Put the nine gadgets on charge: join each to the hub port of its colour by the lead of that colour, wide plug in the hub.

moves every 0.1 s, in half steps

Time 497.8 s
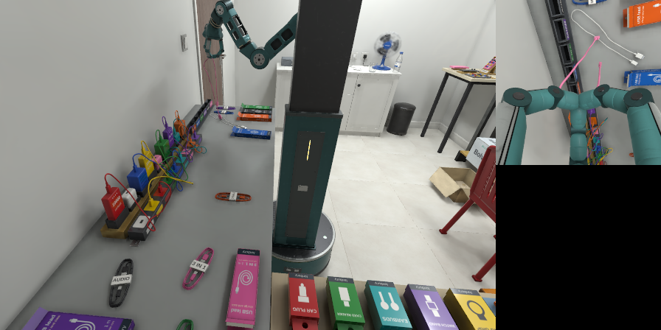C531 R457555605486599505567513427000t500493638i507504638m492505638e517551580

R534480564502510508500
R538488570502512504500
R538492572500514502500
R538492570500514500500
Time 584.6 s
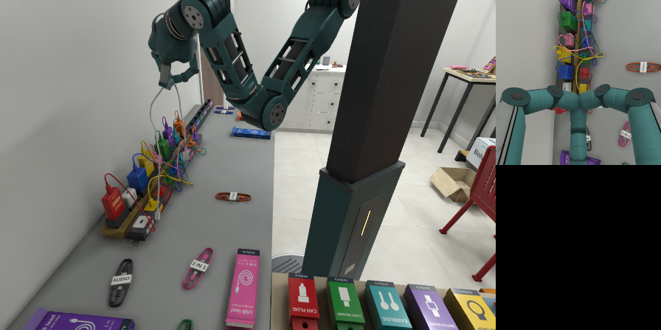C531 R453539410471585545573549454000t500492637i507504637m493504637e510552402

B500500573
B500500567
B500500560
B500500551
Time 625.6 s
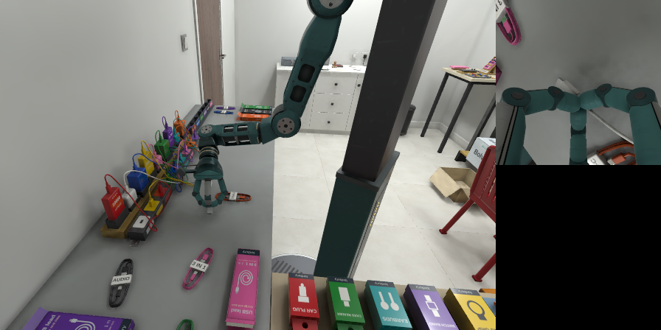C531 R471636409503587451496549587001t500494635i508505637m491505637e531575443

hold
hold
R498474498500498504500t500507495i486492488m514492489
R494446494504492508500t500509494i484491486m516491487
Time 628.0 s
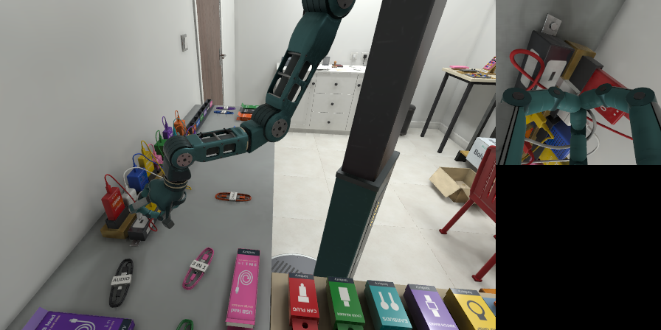C531 R423622391420559508441420510000t500494635i508505637m491505637e516568421

hold
hold
hold
hold
hold
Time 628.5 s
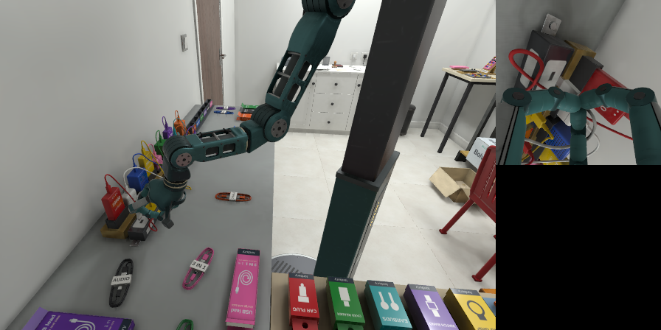C531 R423622391420559508441420510000t500494635i508505637m491505637e516568421

hold
hold
hold
hold
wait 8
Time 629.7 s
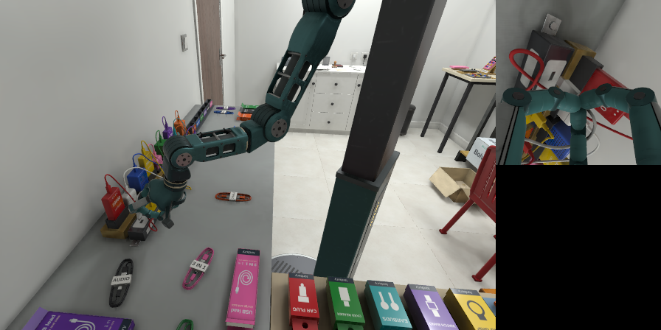C531 R423622391420559508441420510000t500494635i508505637m491505637e516568421

hold
hold
hold
hold
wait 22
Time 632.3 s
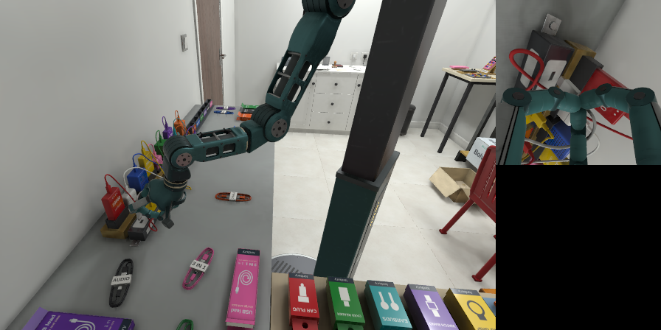C531 R423622391420559508441420510000t500494635i508505637m491505637e516568421

hold
hold
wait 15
R502506500506496496500
R504512502512494491500
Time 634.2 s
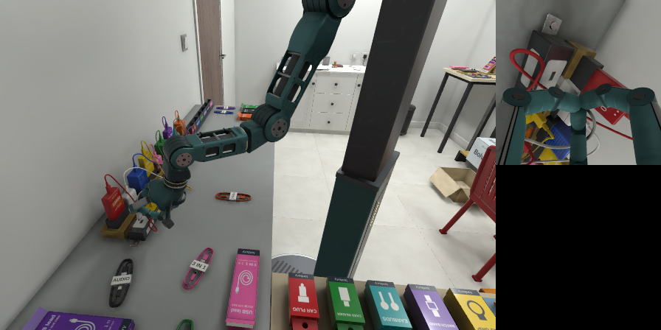C531 R423622391421560508440420509000t500494635i508505637m491505637e516568421

R502514502510494493500
R498512502
R496508502
R496504504
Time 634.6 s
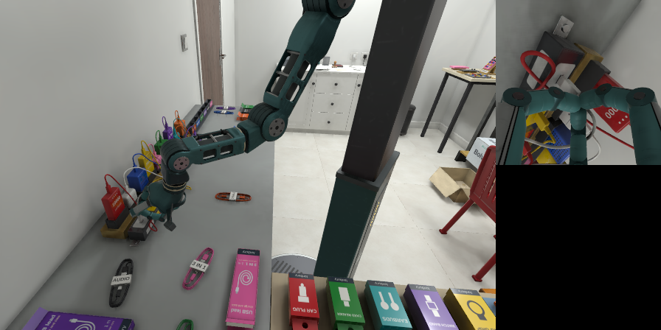C531 R423625391422562509438422504000t500494635i508505637m491505637e514567420

R498504504
R498506502
R498508500
R498508500
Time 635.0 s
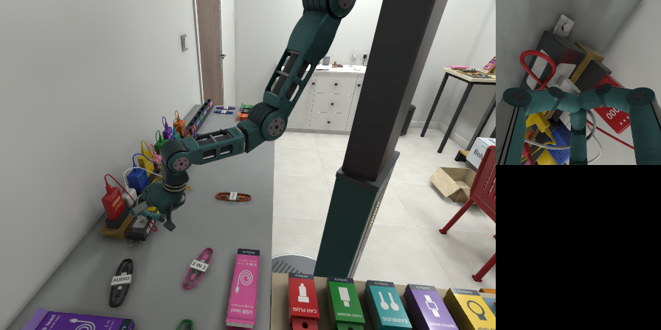C531 R423625392422562509438421504000t500494635i508505637m491505637e513566420

R500512502
R500514502
hold
hold
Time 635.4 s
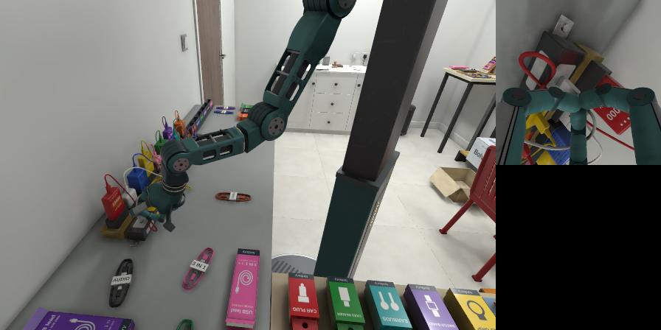C531 R422626392422561509439421504000t500494635i508505637m491505637e513566420

R502516502t500511491i480488481m519489482
R502518502t500518484i473484469m527485470
R502520502t500520481i471483464m529483465
R504522502
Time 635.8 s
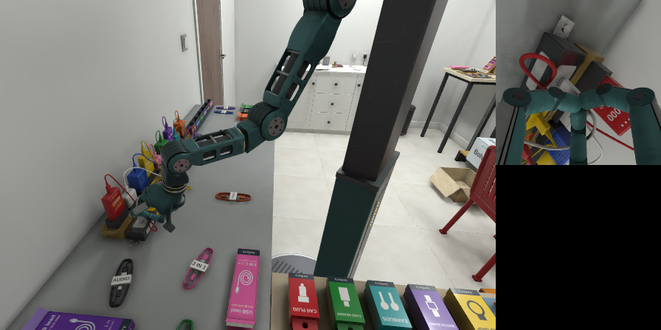C531 R422626392421561508439421504000t500495634i508505637m491505637e513566420

R504526502i470483464
R504528502
R504532504
R504526502
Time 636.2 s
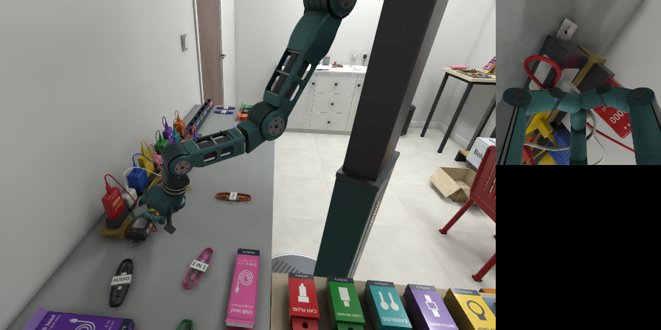C531 R423627392421561509439421504000t500495634i509505637m491505637e513566419

R504530502
R504534502
hold
hold
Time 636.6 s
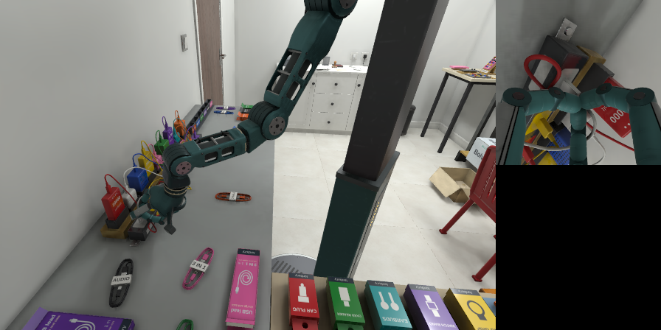C531 R423627392420560508440420505000t500495634i509505637m491505637e513566419

R504522504
R504512504t500520482i470483465m529483466
R504508504t500513488i477486475m523487476
R504504502t500501497i491495491m508495491
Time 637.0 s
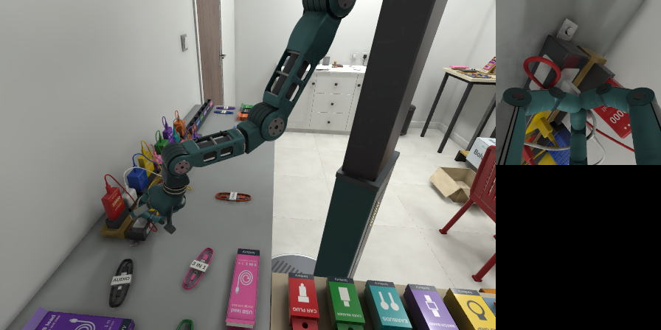C531 R423627392422561509439421504000t500495634i508505637m491505637e514567420

R504502502t500491502i504502499m496502499
Rt500489502i506503499m494503499
R504500502t500491503i507504500m493504500
R506496500t500496501i504503501m496503501
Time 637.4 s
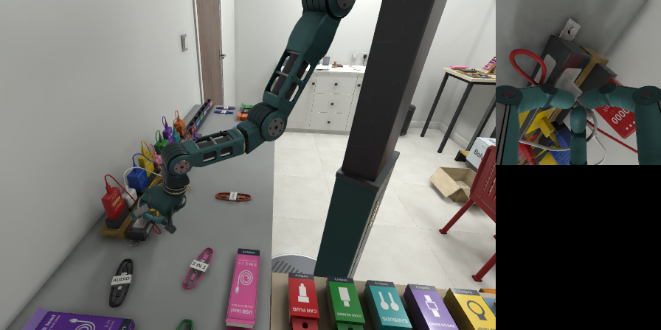C531 R423628392422562509438422504013t500485636i513507636m487507636e514567420

R512492499
R516488499t500498500
R524482499m499500500
R532476496t500498500i501501500m499501500
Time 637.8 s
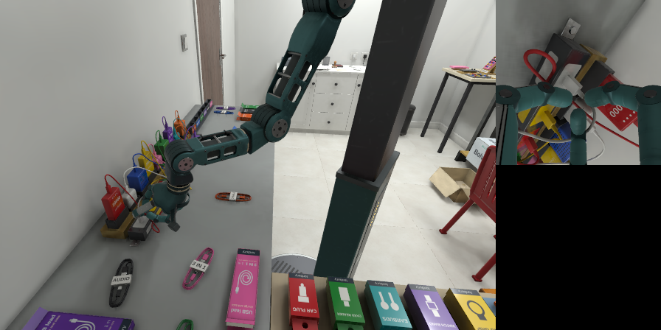C531 R426625392422562509438422504017t500483636i515508637m485508636e517568421

R540468496
R542466496
R528478496
hold
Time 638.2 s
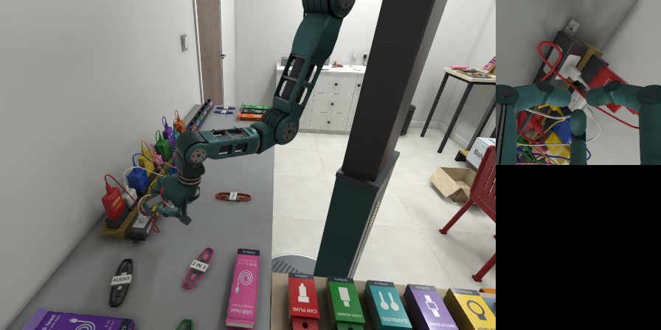C531 R434619391422562509438422504019t500482636i516509637m484509636e523571423

R500500500
hold
R502500500t500499500i501501500m499501500
R520496499500502500500
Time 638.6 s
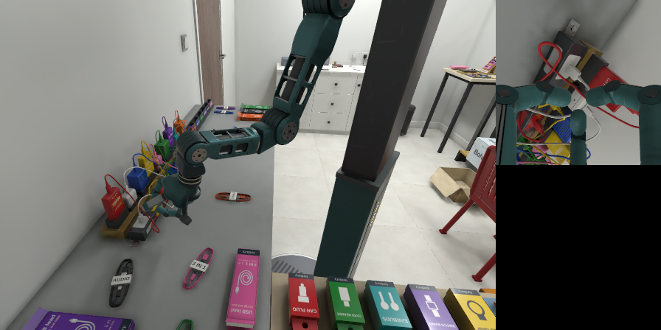C531 R434619391422562509438422504020t500482636i516509637m484509636e523571423

R544492495502502500500t500497500i502501500m498501500
R570488492502502500500t500492500i506504500m493504500
R586486489t500497500i502501500m498501500
R593484489t500494500i506503500m494503500
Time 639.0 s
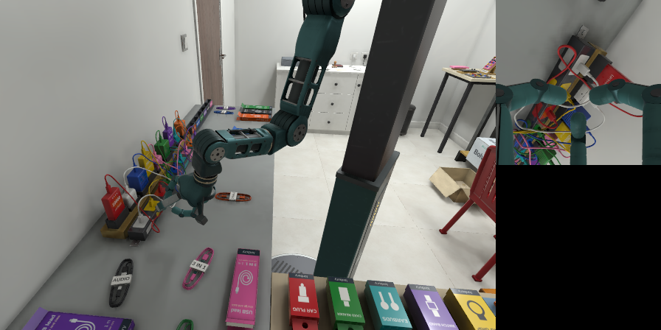C531 R446617389422562510438422504030t500476636i520511637m480512636e531574425

R592486489t500491501i508505501m492505501
R576490492t500488506i513508508m487508508
R554492495498498500500t500488508m489506508
R528496496
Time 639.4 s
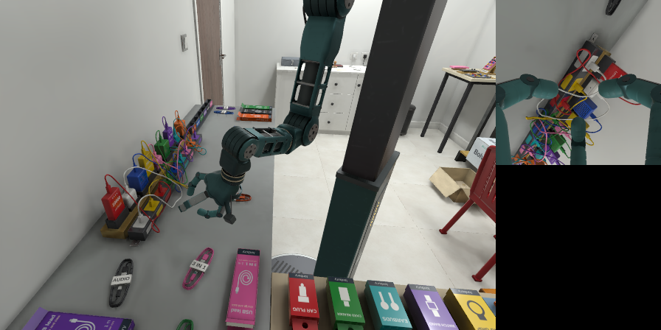C531 R462614387422562510438422504055t500465642i531518643m469518643e540576430

hold
Rt500499501
hold
R500500500
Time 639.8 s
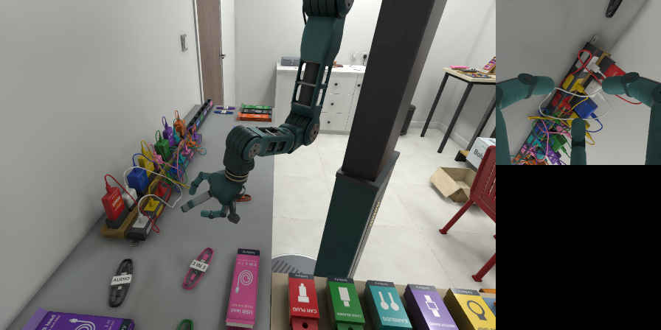C531 R463614387422562509438422504060t500461645i533519645m467519645e541576431

hold
hold
hold
hold
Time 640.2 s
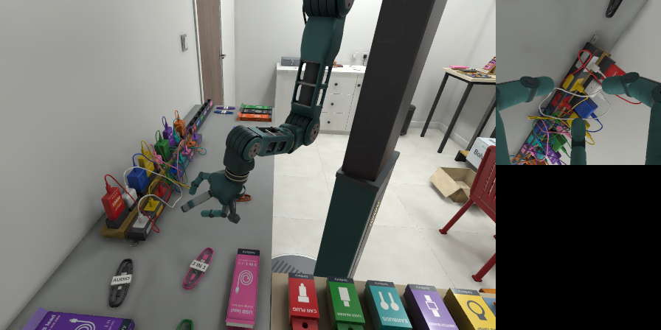C531 R464614387422562509438422504060t500461645i533519645m467519645e541576431

hold
hold
hold
hold
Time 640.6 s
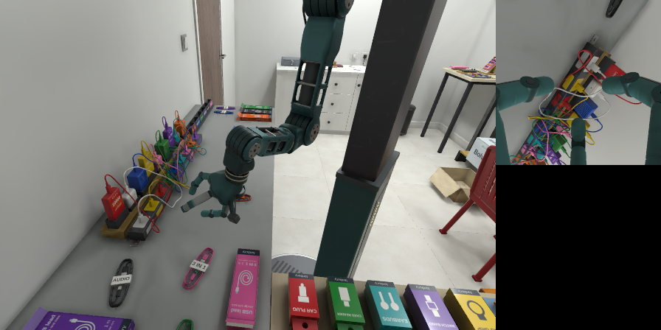C531 R464614387422562509438422504060t500461645i533519645m467519645e541576431

done
